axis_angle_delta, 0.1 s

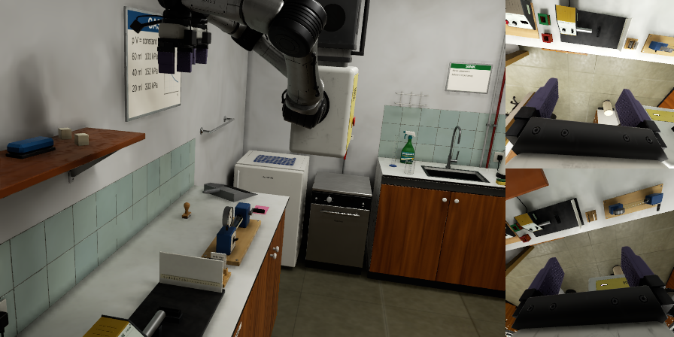R 442 75 795, 0 0 -100, 0 -100 0, 94. L 334 473 787, 0 0 -100, 0 -100 0, 94. Base. Camera -155 1553 846, 24 -94 -25, -96 -26 6

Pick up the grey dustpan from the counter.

right position: 0.0 0.0 0.0
left position: 0.0 0.0 0.0
base: 0.1 -2.7 -3.4
